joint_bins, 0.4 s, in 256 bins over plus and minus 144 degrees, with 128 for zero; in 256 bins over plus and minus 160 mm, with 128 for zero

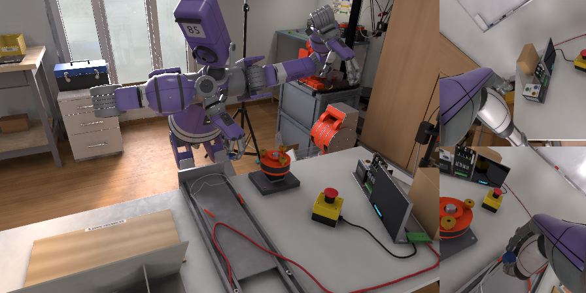R joints 146 52 -92 131 78 -73 62, 459 -92 175, -1 0 -100, 93 37 -1, 19, tips 15 29 124, 24 63 125, 6 63 125, -10 43 56. L joints 151 82 -60 119 89 -116 51, 380 372 335, 0 0 -100, -94 -34 0, 96, tips 15 12 123, 21 -106 124, 4 -106 125, -13 -107 122. Torso joints 294. Base. Camera 1212 -469 688, -79 35 -50, 41 91 -1

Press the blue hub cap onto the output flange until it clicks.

126 111 129 121 128 131 128 11 128 128 128 128 128 128 128 128 128 128 128 128 128 128 128 128 128 128 128 255 128 128 128 128 128 128 128 128 128 128 128 128 128 128 128 128
